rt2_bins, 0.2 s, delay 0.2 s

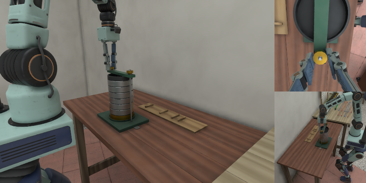R 403 208 266, 1 0 -100, -96 -28 -1, 28. Base. Camera -24 -561 373, 59 76 -27, 79 -62 -2

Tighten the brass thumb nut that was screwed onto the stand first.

0 128 128 128 128 128 128 173 128 128 128
